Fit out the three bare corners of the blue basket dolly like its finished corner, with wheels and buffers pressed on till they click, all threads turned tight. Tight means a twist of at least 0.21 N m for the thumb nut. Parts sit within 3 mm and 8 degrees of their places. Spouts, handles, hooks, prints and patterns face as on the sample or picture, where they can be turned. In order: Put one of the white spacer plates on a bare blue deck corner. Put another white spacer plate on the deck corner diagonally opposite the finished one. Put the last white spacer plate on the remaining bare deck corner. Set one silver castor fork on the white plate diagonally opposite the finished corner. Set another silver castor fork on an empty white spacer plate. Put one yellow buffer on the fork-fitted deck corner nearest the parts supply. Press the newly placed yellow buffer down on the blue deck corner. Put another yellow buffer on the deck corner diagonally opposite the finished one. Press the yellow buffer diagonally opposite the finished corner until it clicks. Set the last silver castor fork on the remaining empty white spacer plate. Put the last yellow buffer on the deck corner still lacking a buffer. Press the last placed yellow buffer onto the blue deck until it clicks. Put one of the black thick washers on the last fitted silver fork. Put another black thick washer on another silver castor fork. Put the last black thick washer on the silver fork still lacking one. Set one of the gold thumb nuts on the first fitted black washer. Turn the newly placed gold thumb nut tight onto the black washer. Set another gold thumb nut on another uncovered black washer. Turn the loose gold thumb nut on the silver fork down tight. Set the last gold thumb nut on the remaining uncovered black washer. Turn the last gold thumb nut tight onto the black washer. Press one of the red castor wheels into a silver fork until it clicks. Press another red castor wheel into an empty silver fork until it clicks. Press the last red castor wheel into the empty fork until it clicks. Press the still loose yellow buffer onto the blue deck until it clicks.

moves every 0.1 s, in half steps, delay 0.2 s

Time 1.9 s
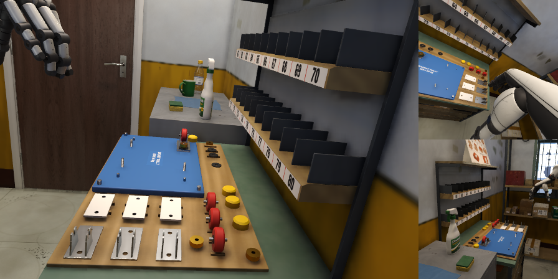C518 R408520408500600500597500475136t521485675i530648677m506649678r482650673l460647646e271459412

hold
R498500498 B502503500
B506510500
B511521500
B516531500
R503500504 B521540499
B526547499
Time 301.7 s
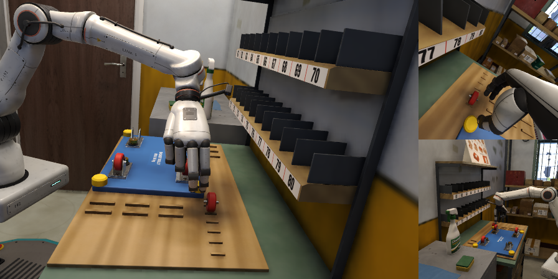C518 R503583422509600503509502400056t521527677i533605678m509605678r486557594l470556585e385502465

R517508490497500496500
R506506497
hold
R500500500
hold
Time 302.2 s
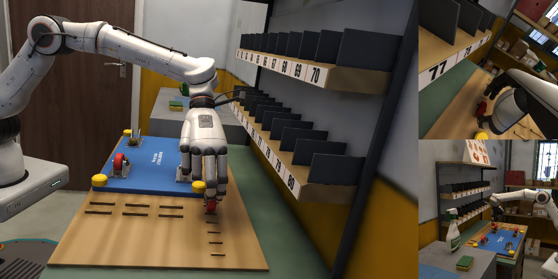C518 R511586418511599501509500400056t521527677i533605678m509605678r486557594l470556585e394508463

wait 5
R496496499
hold
hold
hold
R498510498
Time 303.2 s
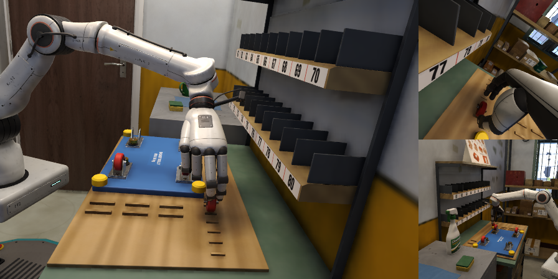C518 R511585418511599501509500400056t521527677i533605678m509605678r486557594l470556585e393508463

R496522497500498500500
R496534497
R498532498
R498526500
R498514500
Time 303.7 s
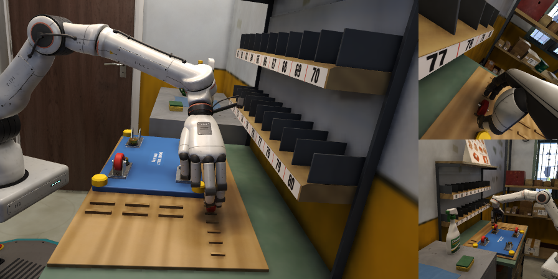C518 R511591418511599501510500401056t521527677i533605678m509605678r486557594l470556585e394508463

R498506500
R498502500
hold
hold
hold
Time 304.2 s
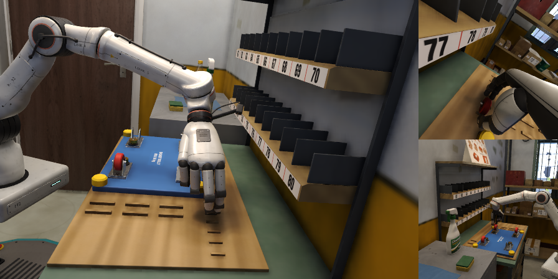C518 R511594418511599501510500401056t521527677i533605678m509605678r486557594l470556585e395509463

Rt500505500i500495500m500496500
hold
Rt500505500i500495500m500496500
Rt500504500i500495500m500496500
Rt500499500i500495500m500496500
Ri500499500m500496500
Ri500501500m500496501
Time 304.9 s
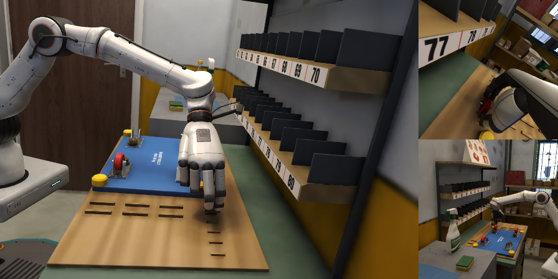C518 R511594418511599501510500401046t522532677i533599678m509600678r486557594l470556585e395509463

Rm500500501
Rt501517497i499491498m500494498r500500498l500500498
Rt503534491i498482495m500486494r500500496l501500496
Rt504545485i497476493m499480491r500500496
Rr500500496l501501496
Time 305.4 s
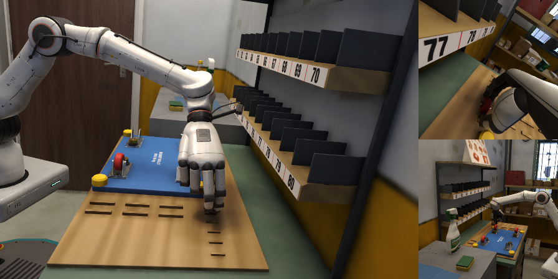C518 R511594418511599501510500401044t522532677i533598678m509597678r486557594l470556584e394509463

R498490500i497476493m499480492r500500496l501501496
R496478499r500501496
R486456512r500501496l500501497
R472434530500502500500t504536489i497480495m500484494r500501496l500501497
R455422552t503532491i497482496m500486495r500501496l500501497
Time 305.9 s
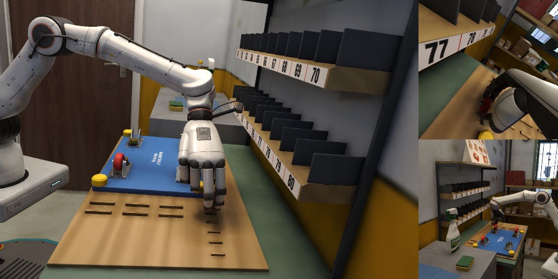C518 R511593418511599501510500401040t521535676i534596678m508595677r486557587l470557578e394508463

R438422570500504500500t504537489i497480495m500484494r500501496l500501497
R428432585t504541486i497477493m500482493l500501497
R423446595t504543485i497476492m500481492r499502498
R424462599
R424474601r499502499
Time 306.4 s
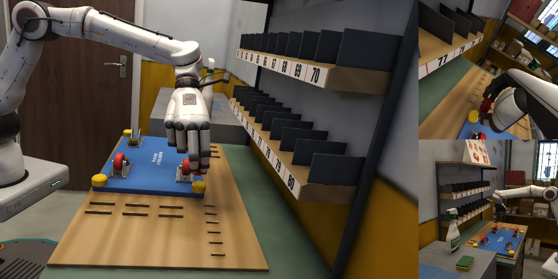C518 R497573436513599500508499400039t521535676i535596678m508595677r486558581l469559573e375497470

R421484604503502504500t505543485i496477493r500502499
R421492608
R425498607
R425502607502500502500
R425506609
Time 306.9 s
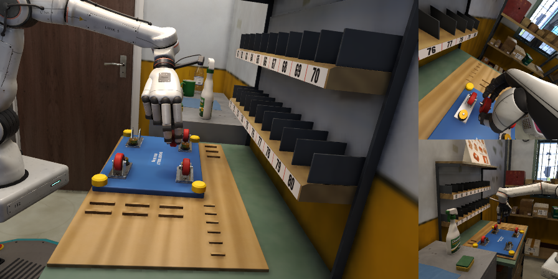C518 R477567464512599500507499400039t521535676i535596678m508595677r486561579l469559572e359493474

R427512607
R427516609
R425516609
R425520607
R430524604
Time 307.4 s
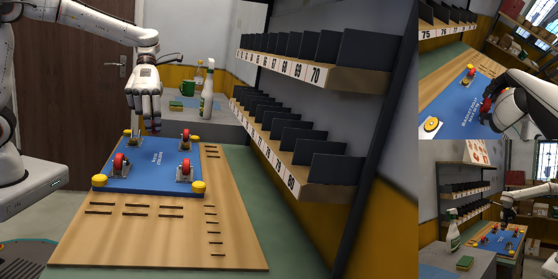C518 R460570491513599500507499400039t521535676i535596678m508595677r486561579l469559572e353491476

R435526592
R443528577
R461526551
R478522527
R490516513t506543485
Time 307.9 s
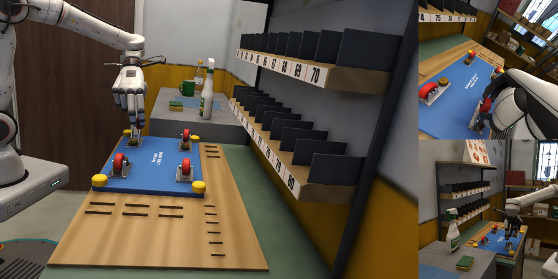C518 R441577518513599500507499400039t521535676i535596678m508595677r486561579l469559572e353492481

R497510506
Rt506539488i496479494m500483494
R498498498t505532491i496482495m500486495
R498500498t504530491i496483495m500487495
hold
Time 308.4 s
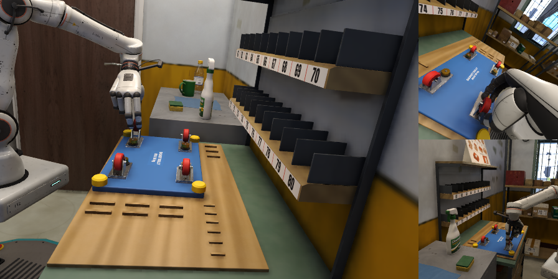C518 R439580521512599500507500400039t521535676i535596678m508595677r486561579l469559572e353492482

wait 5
R500498498
hold
hold
hold
R499508496500498500500t502530492i497482495m501487496
R497516496
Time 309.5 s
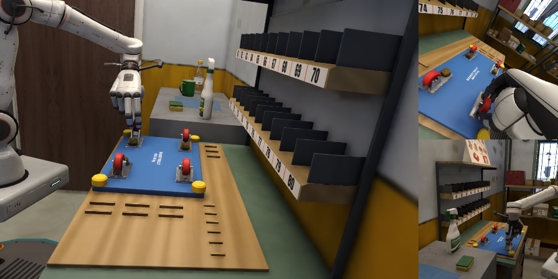C518 R440580521512599501507500400040t523534676i534596678m508595677r486561579l469559572e353492482

R497522496500498500500
R498522498t502535489i497480494m500486494
R498520498t502531491i497482495m500488495
R498518498t502533490m500487495
R498518498t502532491
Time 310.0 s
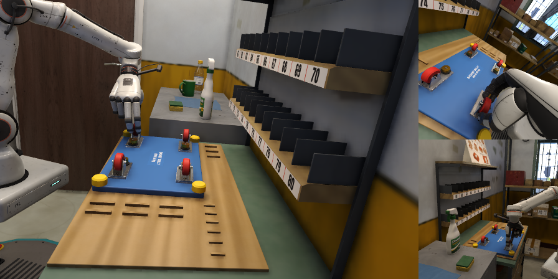C518 R439585521511599501508500400040t522534676i534596678m508594677r486561579l469559572e354492482

R498522498t502533491i497481495
R500528498t503538488m500484494
R500532498t503542486i497479494m500482494
Rt504544485i496478493m500482493
Rt504543485
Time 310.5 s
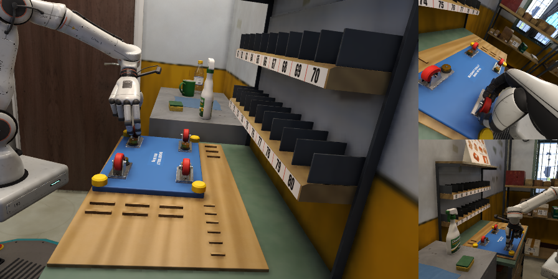C518 R439586521513599501508500400039t522534676i535596678m508594676r486561579l469559572e354492482

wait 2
R498520498
R498508498
R500502498
R501500496
R501498496
